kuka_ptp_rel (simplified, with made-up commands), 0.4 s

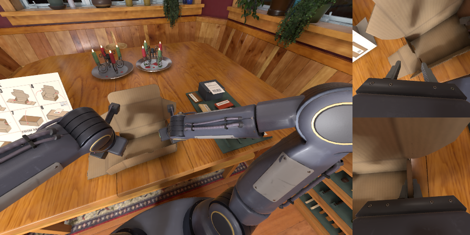R joints -14 10 17 127 -62 37 70, 417 -103 796, 55 4 -83, 7 -100 0, 9. L joints -46 -3 -1 117 -38 69 23, 346 114 897, 43 9 -90, -47 -83 -30, 56. Torso joints 283. Base. Head -17 46. Camera 47 -23 1298, 66 -20 -72, -29 -96 0

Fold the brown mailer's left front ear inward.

R: GRIP(4.2)
L: PTP_REL {A1 2.39, A2 -6.69, A3 -3.38, A4 1.70, A5 15.60, A6 6.44, A7 -42.99}
